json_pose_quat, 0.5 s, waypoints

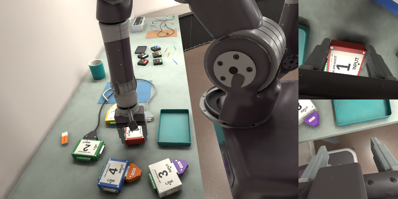R 226 159 138, 2 58 -81, 100 -3 0, 86. L 206 451 37, -5 -1 -100, -13 99 0, 69. Camera -245 310 555, 79 12 -61, 8 -99 -10
{"right": {"position": [0.226, 0.159, 0.138], "rotation": [0.212, -0.684, -0.663, -0.218], "gripper": 0.086}, "left": {"position": [0.206, 0.451, 0.037], "rotation": [0.027, 0.067, -0.997, 0.001], "gripper": 0.069}}

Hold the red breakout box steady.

{"left": {"position": [0.211, 0.433, 0.068], "rotation": [0.028, -0.073, -0.997, -0.002], "gripper": 0.060}}
